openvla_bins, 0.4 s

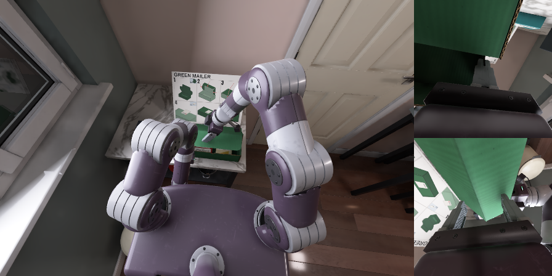R -1 -29 784, -41 38 83, -12 88 -46, 78. L -101 10 857, 9 -83 55, -100 -7 6, 2. Base. Camera 1649, 0 -51 -86

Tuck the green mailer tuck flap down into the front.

128 128 128 128 128 128 212 128 128 128 128 128 128 44 128 128 128
